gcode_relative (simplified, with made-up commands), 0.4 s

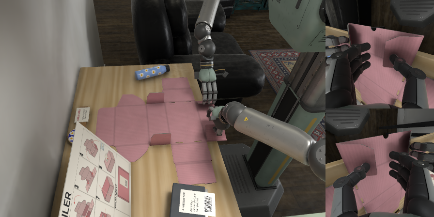R 299 -70 63, -1 56 -83, 1 83 56, 41, tips 0 -30 145, 23 28 146, 0 28 146, -23 28 146. L 297 64 62, -1 -56 -83, 0 83 -56, 40, tips 0 30 145, 23 -28 147, 0 -28 147, -23 -28 147. Base. Camera 618 734 852, -10 -69 -72, -99 11 3

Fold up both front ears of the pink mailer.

T1 G91 G1 X-0.5 Y9.4 Z-19.9 A0.0 B0.0 C0.0 S39.7
T2 G91 G1 X-0.2 Y-8.8 Z-20.2 A0.0 B0.0 C0.0 S39.4
